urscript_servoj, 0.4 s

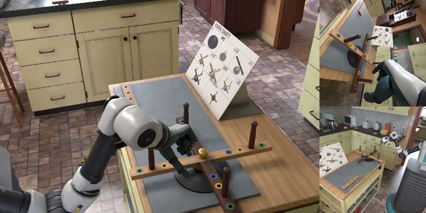R joints 44 3 109 20 -104 -58, 593 -215 240, 46 -29 -84, 52 85 -1, 40, tips 15 9 125, 15 84 125, 7 44 74, -10 40 66, -21 39 60. Torso joints 317. Base. Camera 303 -807 841, 30 78 -55, 93 -38 -3
servoj([0.7742, 0.0443, 1.8968, 0.3420, -1.8130, -1.0119])
rq_move(149)
set_thumb([0.015, 0.009, 0.125])
set_index([0.015, 0.084, 0.125])
set_middle([0.007, 0.044, 0.074])
set_ring([-0.010, 0.040, 0.066])
set_little([-0.021, 0.039, 0.060])
set_torso([0.317])
set_base([0.000, 0.000, 0.0000])

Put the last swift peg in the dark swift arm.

servoj([0.7678, 0.0462, 1.9178, 0.3465, -1.8332, -1.0028])
set_thumb([0.016, 0.009, 0.124])
set_index([0.015, 0.085, 0.125])
set_base([0.000, 0.000, -0.0003])
